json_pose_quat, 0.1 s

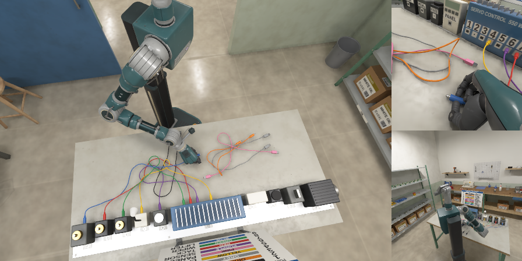R 353 -258 -5, 22 35 -91, 85 -53 0, 1, tips 18 35 105, 19 57 106, 7 43 71, -10 40 63, -21 39 56. Base. Camera 497 -543 1142, -19 34 -92, 86 50 1
{"arm": {"position": [0.353, -0.258, -0.005], "rotation": [0.101, -0.855, -0.475, -0.182], "gripper": 0.001, "thumb": [0.018, 0.035, 0.105], "index": [0.019, 0.057, 0.106], "middle": [0.007, 0.043, 0.071], "ring": [-0.010, 0.040, 0.063], "little": [-0.021, 0.039, 0.056]}, "base": [0.000, 0.000, 0.000]}

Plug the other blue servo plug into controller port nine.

{"arm": {"position": [0.352, -0.258, -0.006], "gripper": 0.000, "thumb": [0.019, 0.043, 0.101], "index": [0.021, 0.047, 0.102], "middle": [0.007, 0.043, 0.069], "ring": [-0.010, 0.040, 0.061], "little": [-0.020, 0.040, 0.054]}}
